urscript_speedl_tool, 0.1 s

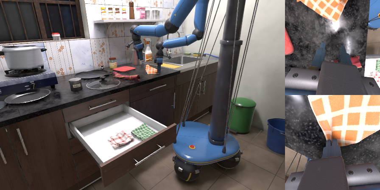R 132 368 1463, -5 100 2, 3 -1 100, 2. L -26 233 1409, 14 97 17, 40 10 -91, 34. Base. Camera 1182, -1 37 93, 100 4 0

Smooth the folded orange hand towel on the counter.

speedl(in_tool([0.002, 0.006, -0.020, 0.00, 0.00, 0.00]), a=5) # right
rq_move(250) # right
speedl(in_tool([0.000, 0.000, 0.000, 0.00, 0.00, 0.00]), a=5) # left
rq_move(164) # left
set_base([0.000, 0.000, 0.00])
